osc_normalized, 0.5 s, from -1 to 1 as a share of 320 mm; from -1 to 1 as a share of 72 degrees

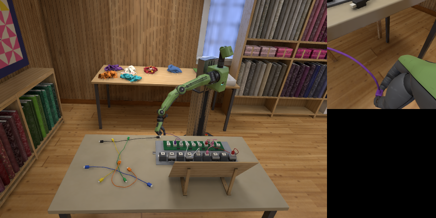R 113 -767 738, 50 30 -82, 4 -95 -32, 1, tips 15 36 124, 16 60 125, 7 45 63, -10 43 56. Base. Camera 1189 -1740 1801, -66 58 -47, 64 77 6

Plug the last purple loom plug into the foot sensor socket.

[0.000, -0.001, 0.151, 0.000, 0.000, 0.000, 1.00, 0.000, 0.000, 0.000, 0.000, 0.000, 0.000, 0.000, 0.000, 0.000, 0.000, 0.000, 0.000, 0.000, 0.000, 0.000]
